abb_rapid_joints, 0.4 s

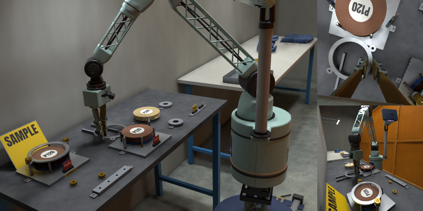R joints -28 38 103 0 38 30, 714 358 897, 1 1 -100, 5 100 1, 18. Torso joints 66. Base. Camera -128 1652 1619, 36 -86 -36, -93 -36 -6
MoveAbsJ [-27.6,38.5,103.1,0.0,37.7,30.4], vmax, fine, tool0;
g_MoveTo 17.9;
Set_torso [66.3];
Set_base [0.0,0.0,0.0];

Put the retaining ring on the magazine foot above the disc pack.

MoveAbsJ [-27.9,34.6,101.1,-0.6,43.9,33.8], vmax, fine, tool0;
g_MoveTo 0.0;
